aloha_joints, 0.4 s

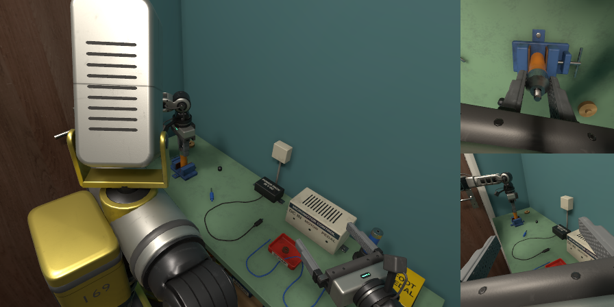R joints -4 43 38 123 -53 79 -49, 335 -255 299, 34 94 -7, 94 -33 10, 110. L joints 74 81 -76 109 -93 90 -157, 380 398 108, 0 0 -100, 7 100 0, 30. Torso joints 398. Base. Camera -71 -407 766, 53 61 -59, 79 -62 6
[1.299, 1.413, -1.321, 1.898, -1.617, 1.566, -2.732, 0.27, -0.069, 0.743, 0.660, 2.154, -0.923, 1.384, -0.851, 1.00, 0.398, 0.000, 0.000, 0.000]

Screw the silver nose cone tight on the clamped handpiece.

[1.296, 1.415, -1.317, 1.898, -1.617, 1.567, -2.852, 0.00, -0.068, 0.744, 0.659, 2.154, -0.923, 1.383, -0.851, 1.00, 0.398, 0.000, 0.000, 0.000]
